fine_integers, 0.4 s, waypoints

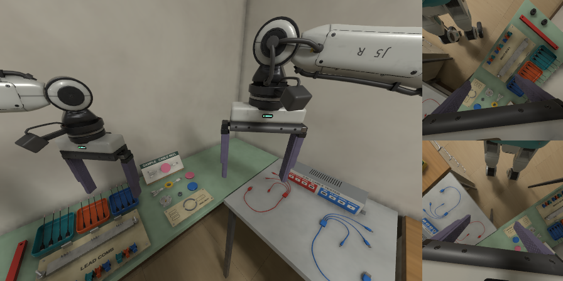R 436 -64 326, 0 0 -100, 0 100 0, 128. L 414 312 250, 0 0 -100, 0 100 0, 128. Base. Head 6 28. Camera 160 10 555, 88 9 -46, 11 -99 0
43562,-6446,32585,5,31397,3,12800,41419,31171,25014,-12,31396,-1,12800,0,0,0,1058,4837

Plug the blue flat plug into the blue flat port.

43595,-6441,32553,3,31416,2,12800,41455,31176,24989,-14,31413,0,12800,11238,3,0,1058,4840
